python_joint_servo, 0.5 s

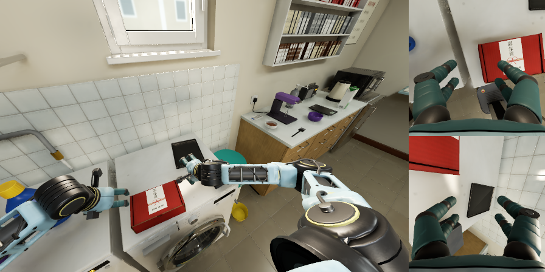R joints 36 58 -59 127 14 -66 66, 520 -192 173, 76 5 -64, 64 4 77, 69, tips 18 -43 131, 19 43 131, -19 43 131, -19 -43 131. L joints 60 42 -68 114 52 -83 139, 506 110 191, 40 -12 -91, -28 -96 0, 69, tips 18 43 131, 19 -43 131, -19 -43 131, -19 43 131. Torso joints 810. Base. Camera 128 -45 674, 68 -41 -61, -51 -86 0
right.servo_j([0.620, 1.015, -1.025, 2.214, 0.252, -1.153, 1.157])
right.gripper.move(0.069)
right.move_thumb(0.018, -0.043, 0.131)
right.move_index(0.019, 0.043, 0.131)
right.move_middle(-0.019, 0.043, 0.131)
right.move_ring(-0.019, -0.043, 0.131)
left.servo_j([1.056, 0.738, -1.179, 1.992, 0.913, -1.455, 2.423])
left.gripper.move(0.069)
left.move_thumb(0.018, 0.043, 0.131)
left.move_index(0.019, -0.043, 0.131)
left.move_middle(-0.019, -0.043, 0.131)
left.move_ring(-0.019, 0.043, 0.131)
torso.move(0.810)
base.move(0.000, 0.000, 0.000)

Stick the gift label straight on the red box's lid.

finish()
